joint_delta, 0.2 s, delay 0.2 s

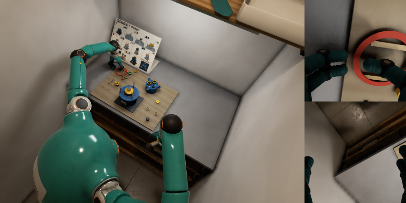R joints -5 140 77 104 -39 104 154, 325 -180 358, 0 0 -100, 0 100 0, 126, tips 0 -75 146, 12 74 147, -12 74 147. L joints 90 100 -89 64 -66 71 -72, 456 649 21, 3 -1 -100, 59 -81 3, 20, tips 0 19 129, 12 -18 131, -12 -18 130. Torso joints 399. Base. Camera 72 -377 1145, 36 45 -82, 87 -49 11

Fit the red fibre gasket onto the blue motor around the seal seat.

L509506507502494515502502t500500500i500499500m500499500 B500500500
